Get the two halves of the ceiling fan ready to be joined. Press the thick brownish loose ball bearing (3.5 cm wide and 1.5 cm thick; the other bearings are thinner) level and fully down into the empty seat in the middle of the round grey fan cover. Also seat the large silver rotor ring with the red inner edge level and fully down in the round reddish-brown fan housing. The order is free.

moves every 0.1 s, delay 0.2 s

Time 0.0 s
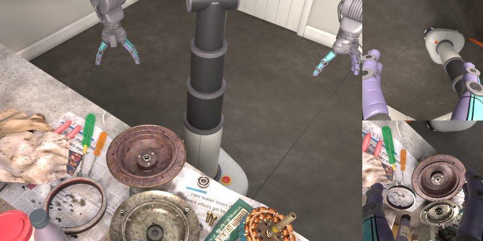C546 R461640439500600500599500511083t500450596i508549597m492549597e477544434 L594638427500600500401500489083t500550596i508451597m492451597e619563465

hold
R500499496t500504500i500496500m500496500
R499497490500500501500t500507500i500493500m500493500
R499496487t500510500i500490500m500490500
R498495484500500502500t500511500i500490500m500490500e439491522
R496492469499500503500t500509500i500489500m500489500e422499528
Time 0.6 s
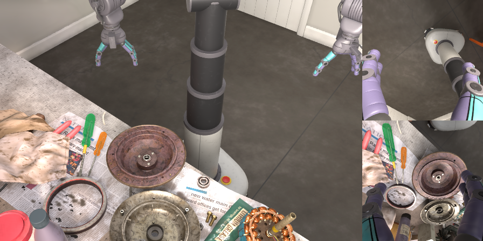C546 R460639436499600500599501511077t500455596i508544597m492544597e475543435 L594638426500600500401500489083t500550596i508451597m492451597e619563465

R494487454498500504500t500507500i500489500m500489500e445510518
R495484447500500505500t500505500i500489500m500489500e474514503
R495484441500500505500t500505500i500489500m500489500
R494483440500500505500t500506500i500489500m500489500
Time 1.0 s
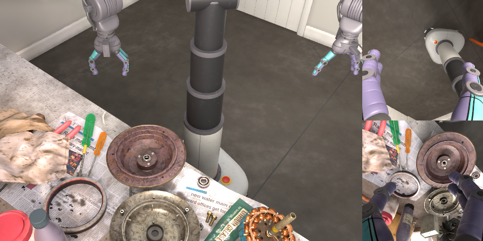C546 R458635420494600498599506511055t500465596i508531597m492531597e450543444 L594638427500600500401500489083t500550596i508451597m492451597e619563465

R492482441500500506500t500507500i500489500m500489500
R493483442499500506500t500508500i500495500m500495500
R495484443499500505500t500508499i500495499m500495499
R496487454499500504500t500509499
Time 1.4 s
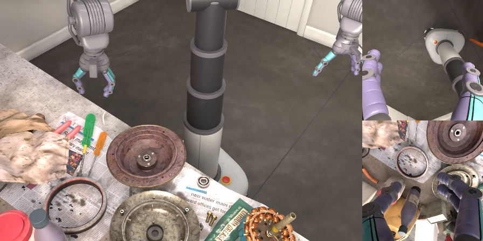C546 R455626390485599499598515511034t500473597i508518597m492518597e452552435 L594638427500600500401500489083t500550596i508451597m492451597e619563465

R496491468498500503500t500505500
R497494482t500505500i500499500m500499500
Rt500505499i500496499m500496499
Rt500501500i500501500m500501500
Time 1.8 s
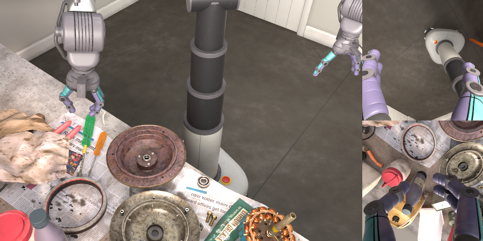C546 R454623376481598498598519511024t500481596i508516596m492516596e457560429 L594638426500600500401500489083t500550596i508451597m492451597e619563465

Rt500501500i500501500m500501500
Ri500501501m500501501
R500501500 L500501500
R500504500e499506500 L500504500e500505500
R500508500e499511500 L500508501e500509501
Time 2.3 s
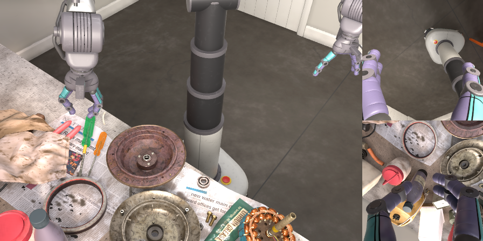C546 R454622375481598497597519511021t500483596i508516597m492516597e458561428 L594638426500600500401500489083t500550596i508451597m492451597e619563465

R499512500e500514500 L500512501e500513501
R500516500e500517500 L500516500e500517500
R500520501e500520500 L500520500e500521500
R500523501e500523499 L500523500e500523499
